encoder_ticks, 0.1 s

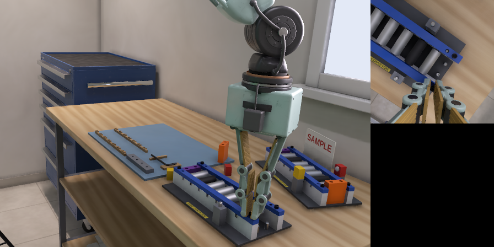R joints 29 69 61 0 50 125, 919 -486 79, 0 0 -100, 44 -90 0, 8. Torso joints 264. Base. Camera 421 -951 429, 55 79 -27, 83 -56 6
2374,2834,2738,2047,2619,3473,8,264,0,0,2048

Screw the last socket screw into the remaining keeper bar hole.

2374,2837,2731,2046,2629,3712,0,264,0,0,2048
